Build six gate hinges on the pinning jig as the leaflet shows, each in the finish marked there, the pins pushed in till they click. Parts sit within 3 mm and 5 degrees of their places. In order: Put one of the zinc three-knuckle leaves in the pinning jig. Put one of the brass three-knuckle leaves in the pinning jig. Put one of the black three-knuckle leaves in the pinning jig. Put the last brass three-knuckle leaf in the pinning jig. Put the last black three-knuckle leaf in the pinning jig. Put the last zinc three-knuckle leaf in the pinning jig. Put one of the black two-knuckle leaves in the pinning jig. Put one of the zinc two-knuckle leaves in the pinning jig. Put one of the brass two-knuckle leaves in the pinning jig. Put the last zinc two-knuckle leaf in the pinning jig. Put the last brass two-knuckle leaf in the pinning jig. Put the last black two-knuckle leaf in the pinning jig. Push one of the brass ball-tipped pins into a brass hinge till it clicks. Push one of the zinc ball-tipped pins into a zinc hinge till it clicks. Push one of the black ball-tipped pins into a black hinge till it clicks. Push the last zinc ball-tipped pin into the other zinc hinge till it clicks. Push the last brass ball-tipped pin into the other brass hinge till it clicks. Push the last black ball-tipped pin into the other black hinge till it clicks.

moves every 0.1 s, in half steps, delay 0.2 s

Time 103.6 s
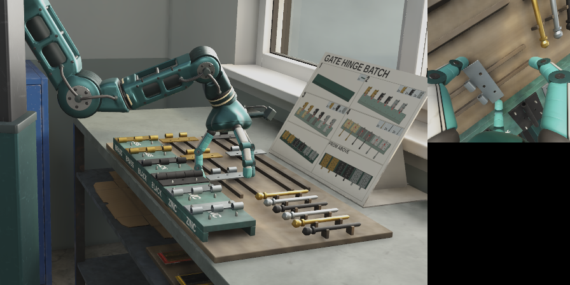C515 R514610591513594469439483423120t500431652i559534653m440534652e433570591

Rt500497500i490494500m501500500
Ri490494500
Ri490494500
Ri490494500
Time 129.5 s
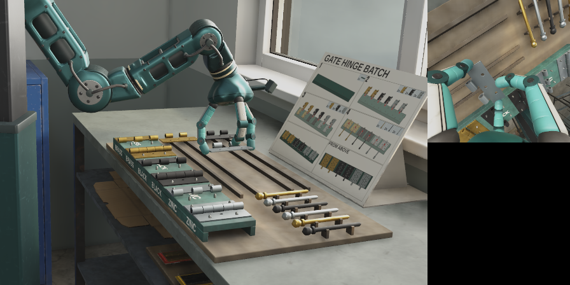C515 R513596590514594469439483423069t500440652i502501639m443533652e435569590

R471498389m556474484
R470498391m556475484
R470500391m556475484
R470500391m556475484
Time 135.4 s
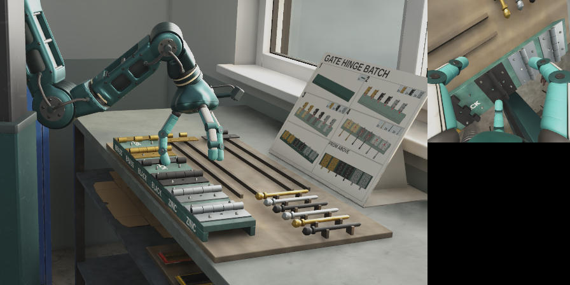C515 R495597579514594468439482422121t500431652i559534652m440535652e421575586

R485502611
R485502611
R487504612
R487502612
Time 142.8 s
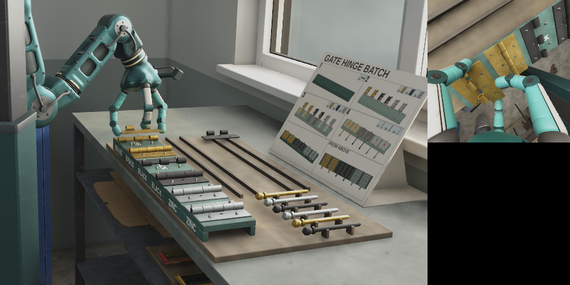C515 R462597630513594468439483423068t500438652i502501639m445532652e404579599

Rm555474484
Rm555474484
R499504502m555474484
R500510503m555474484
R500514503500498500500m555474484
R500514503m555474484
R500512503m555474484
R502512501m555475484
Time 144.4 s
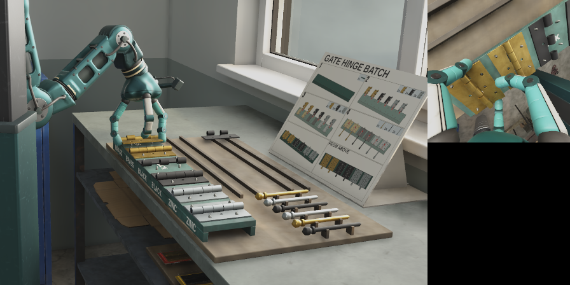C515 R462603631513594468439483422068t500438652i502501639m445532652e402579597

Rm556476483
R500502500500498500500m556476483
Rm556476483
Rm556476484
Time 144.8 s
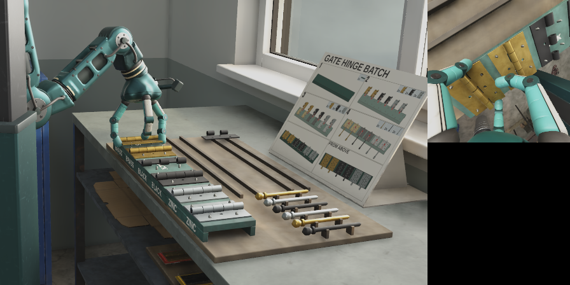C515 R462604631513594469439483422068t500438652i502501639m444532652e401579597

Rm556476484
Rm556476483
Rm556477483
Rt500522499m530486498
R500500500t500501500m500500501
Rt500499500i501501500m499500500
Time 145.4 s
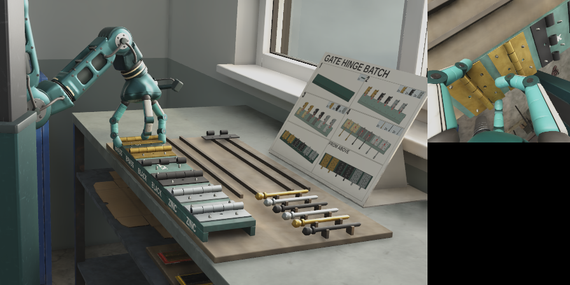C515 R462604631514594469440483422068t500438652i502501639m444532652e401579596

Rt500498500i502501500m499500500
Rt500498500i503501501
Rt500498500i503502501m499500500
R499492502t500494500i517510507m494503500
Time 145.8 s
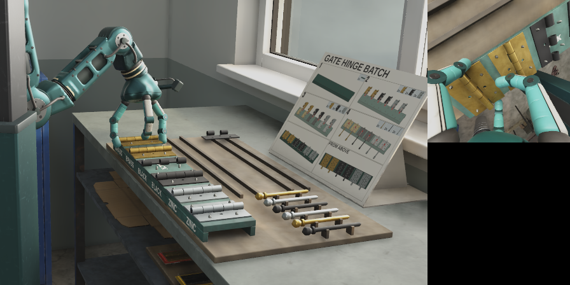C515 R462604631514594469440483422074t500435652i503502639m442534652e401579596

R500480500t500487500i531518511m489506500
R503468503i537522510
R506462505t500496500i534519506m496502500
R516466515t500503501i527515502m501499501
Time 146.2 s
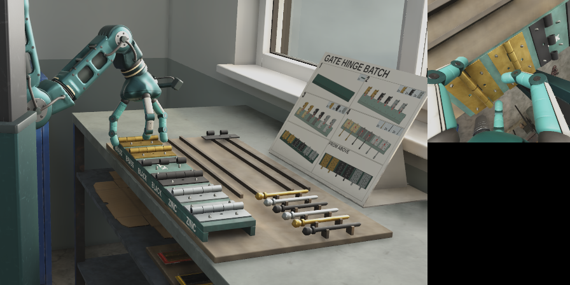C515 R462602631514594469440483422104t500425652i525514649m433538652e403579598

R530480527t500506501i517510501m503498501
R547496543t500505500m504498500
R566502558t500505500i504502500m504498500
R577504570i502501499m504498500
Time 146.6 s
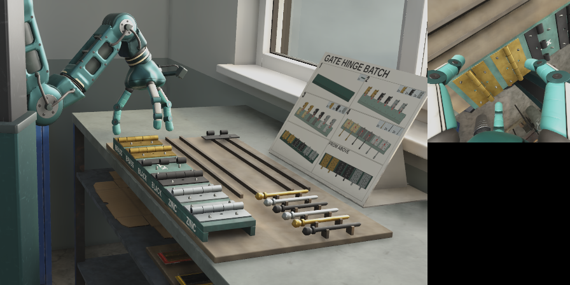C515 R465596634514594469440483422127t500426652i555532653m433539653e407578602

R583504575m504498500
R585504576501500498500m504498500
R585502576
R585502576
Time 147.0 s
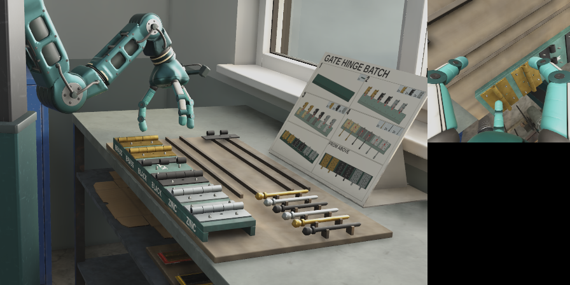C515 R480597647513594468440482422123t500431652i559534653m438536653e419572613

R585504576
R580504572
R576504569503500497500
R561502555
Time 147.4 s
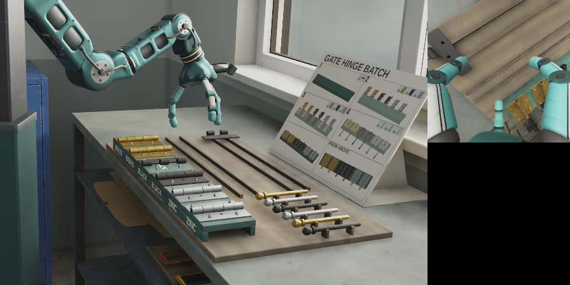C515 R497598663513594468440482422121t500431652i559534652m440535652e432560625

R541502538
R522500520
R508500509
hold
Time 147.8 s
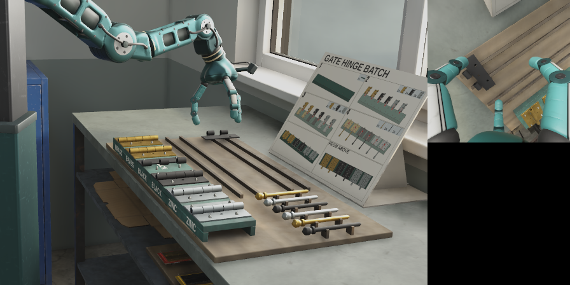C515 R510598674514594468439482423121t500431652i559534652m440535652e442546634

hold
hold
hold
hold
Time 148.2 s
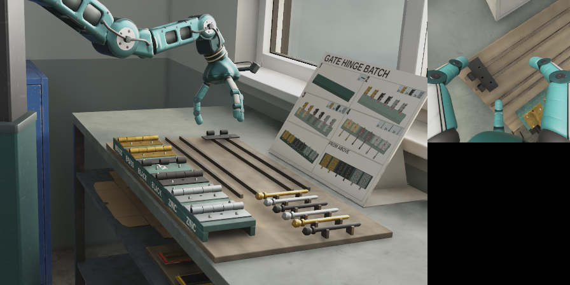C515 R511598675514594469439483422121t500431652i559534652m440535652e443545635

hold
R500508500
R501518498500502500500
R501530498500502503500
R500540500
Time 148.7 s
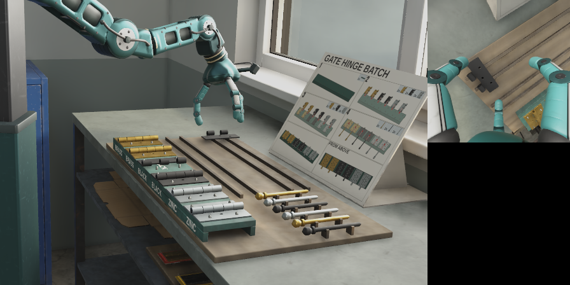C515 R511599675514594469439483422121t500431652i559534652m440535652e443545635

R500540500
R500534500
R502526501
R499520502
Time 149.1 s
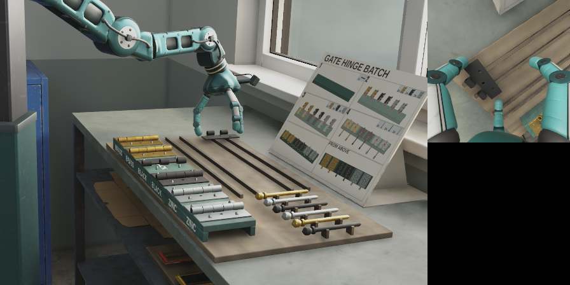C515 R511607675513594468439482423121t500431652i559534652m440535652e444544635

R499512502
hold
R500506500
hold
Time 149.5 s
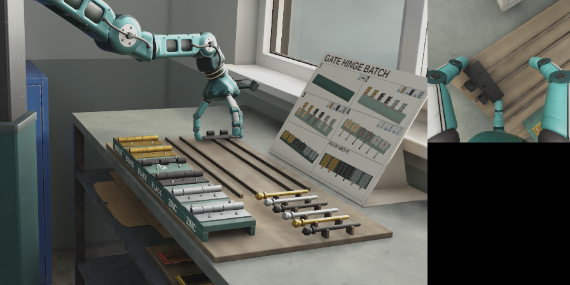C515 R511610675513594469439483423121t500431652i559534652m440534652e444542636

hold
hold
Rt500505500i495497500m506497500
Rt500510500i490494500m510494500
R500504500t500510500i489494500m511493500
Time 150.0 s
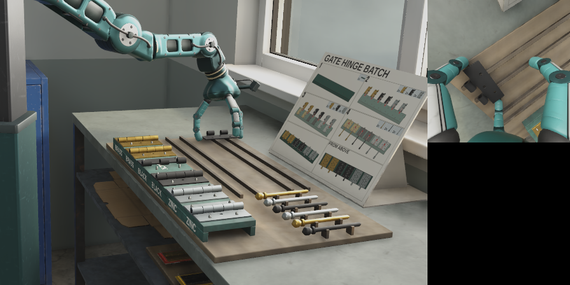C515 R511610675512594469439482423119t500432652i558534652m440534652e445542636

Rt500496500i489494500m501499501
Ri489494500
Ri489494500
Ri490494500
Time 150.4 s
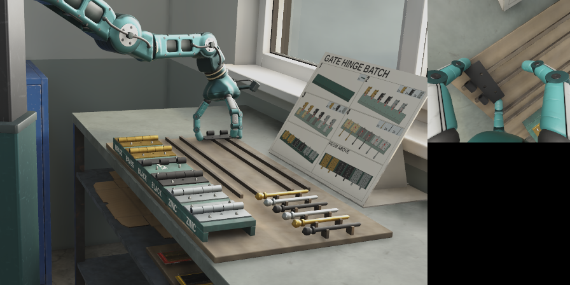C515 R511610675512594469439482423107t500432652i545526652m443533652e445542636

Rt500511500i494496499m510494501
Rt500526499i480488494m528484498
Rt500537496i467481485m545474491
Rt500538495i469482484m550471488
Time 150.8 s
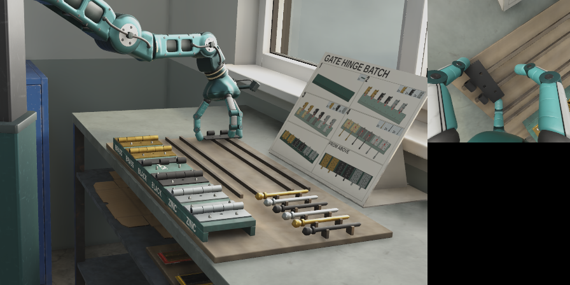C515 R511610675512594469439482423097t500436652i535520652m443533652e445542636

Rt500541493i478487488m553469484
Rt500542492i493496498m553470484
Ri500500503m553470484
Ri503502504m553470484
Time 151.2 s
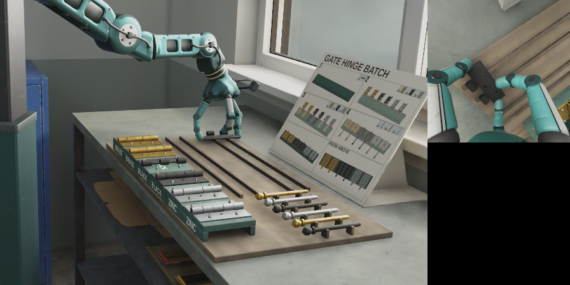C515 R511610675512594469439483423067t500439652i500500636m444532652e445542636

R501496498i501501502m553470484
R500484500
R500462500i499499499m553471484
R500442500m553471484
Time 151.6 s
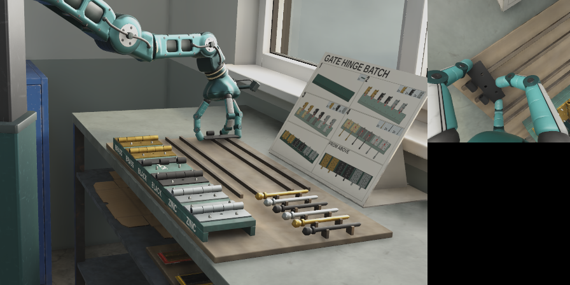C515 R511610675512594469439482423069t500439652i503501640m444532652e445542636

R498436490m554471484
R492446475m554471484
R484466453m554471484
R477484436m554472484
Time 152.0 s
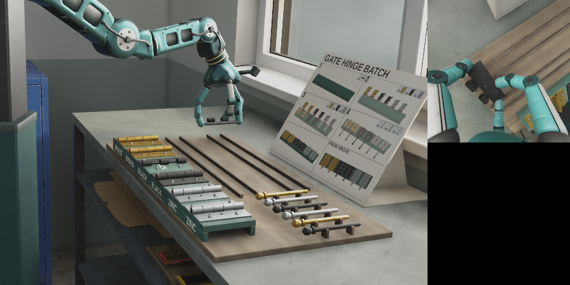C515 R511599674513594469439483423068t500439652i502501639m444532652e444545635

R471498415m554472484
R465500400m554472484
R463500390m554472484
R462500387m554472484
